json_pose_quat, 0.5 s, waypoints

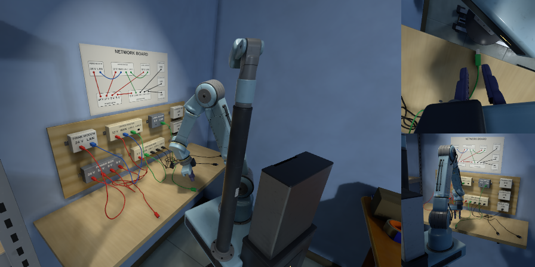R 300 99 931, -25 -33 -91, -79 61 -1, 23. Base. Camera -395 556 1496, 76 -54 -36, -56 -83 6
{"arm": {"position": [0.300, 0.099, 0.931], "rotation": [0.188, 0.430, -0.878, 0.096], "gripper": 0.023}, "base": [0.000, 0.000, 0.000]}

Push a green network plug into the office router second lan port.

{"arm": {"position": [0.294, 0.099, 0.906], "rotation": [0.196, 0.390, -0.896, 0.085]}}
